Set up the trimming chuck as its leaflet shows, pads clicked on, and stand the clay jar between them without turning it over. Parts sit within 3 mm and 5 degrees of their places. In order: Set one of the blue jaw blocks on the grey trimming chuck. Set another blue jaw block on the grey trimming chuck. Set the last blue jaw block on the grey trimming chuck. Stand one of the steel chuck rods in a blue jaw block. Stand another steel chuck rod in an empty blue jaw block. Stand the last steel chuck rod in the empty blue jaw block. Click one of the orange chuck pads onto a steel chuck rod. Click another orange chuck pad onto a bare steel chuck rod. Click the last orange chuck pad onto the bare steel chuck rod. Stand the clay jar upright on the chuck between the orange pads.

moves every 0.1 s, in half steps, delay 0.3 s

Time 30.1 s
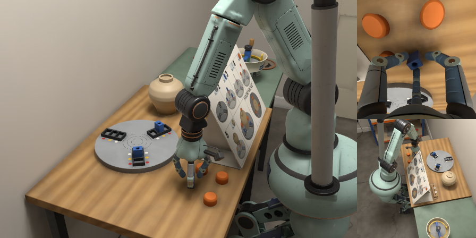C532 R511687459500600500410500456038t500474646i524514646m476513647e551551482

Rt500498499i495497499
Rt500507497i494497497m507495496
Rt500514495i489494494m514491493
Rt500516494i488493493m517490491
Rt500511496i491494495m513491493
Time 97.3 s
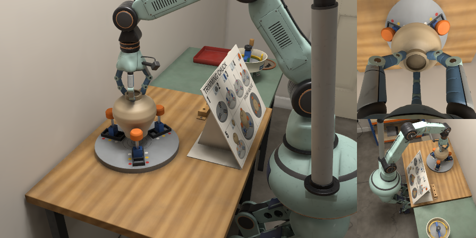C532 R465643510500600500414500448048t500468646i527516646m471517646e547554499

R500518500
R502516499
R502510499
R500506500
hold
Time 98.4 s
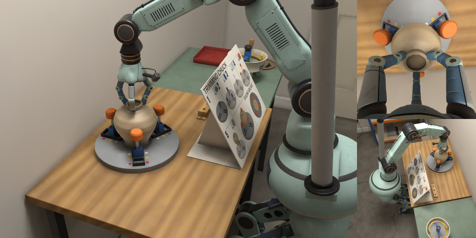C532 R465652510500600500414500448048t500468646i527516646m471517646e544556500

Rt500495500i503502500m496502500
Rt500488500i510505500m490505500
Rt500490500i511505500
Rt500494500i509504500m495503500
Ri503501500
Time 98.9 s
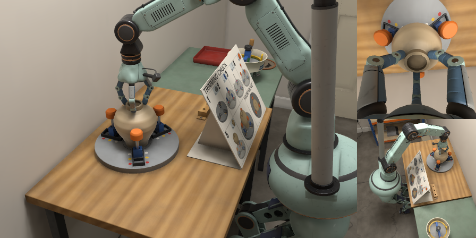C532 R465652510500600500414500448057t500464647i530519647m468519647e544556500

hold
R499496498t500493500i505503500m495503500
R500480500t500489500i509505500m491505500
R500460500
R508436498
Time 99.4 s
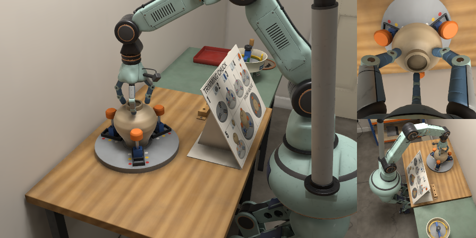C532 R465652510500600500414500448074t500456647i539523647m461523647e544556500

R522422496
R550428494
R577440490
R591458485
R592472485
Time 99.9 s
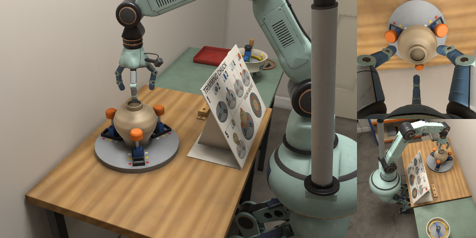C532 R469638509500600500414500448094t500445647i548527647m452528647e550552499

R573482490
R550490494
R525496497
R508498498
hold
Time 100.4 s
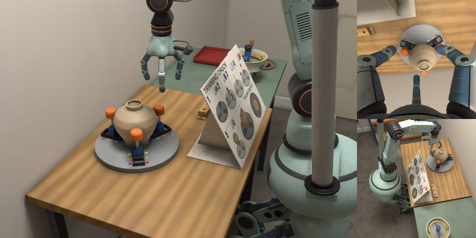C532 R490629506499600500414500448094t500445647i548527647m452528647e572542496

hold
hold
hold
hold
hold
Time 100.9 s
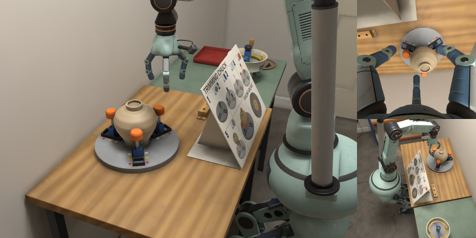C532 R492628506500600500414500448094t500445647i548527647m452528647e575541496

hold
hold
hold
hold
hold
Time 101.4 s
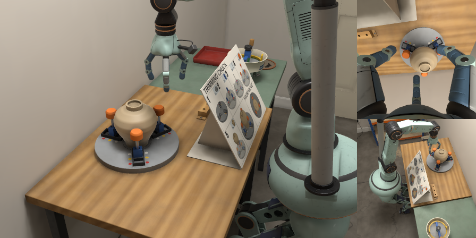C532 R492628506500600500414500448094t500445647i548527647m452528647e575541496

done
